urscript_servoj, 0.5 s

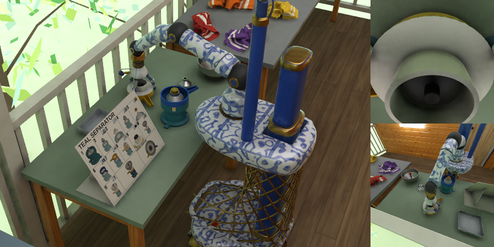R joints 5 67 -4 63 4 50 67, 651 -76 768, 0 -1 -100, 24 -97 1, 132, tips 0 -75 147, 64 36 148, -64 37 147. Torso joints 543. Base. Camera -616 1555 2242, 40 -66 -64, -85 -52 1
servoj([0.0866, 1.1742, -0.0725, 1.0966, 0.0753, 0.8711, 1.1607])
rq_move(18)
set_thumb([0.000, -0.075, 0.147])
set_index([0.064, 0.036, 0.148])
set_middle([-0.064, 0.037, 0.147])
set_torso([0.543])
set_base([0.000, 0.000, 0.0000])

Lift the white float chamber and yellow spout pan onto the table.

servoj([0.0776, 1.0947, -0.0844, 1.1404, 0.0809, 0.9079, 1.1840])
rq_move(0)
set_thumb([0.000, -0.082, 0.147])
set_index([0.069, 0.040, 0.148])
set_middle([-0.070, 0.040, 0.147])
set_base([0.000, 0.000, 0.0001])
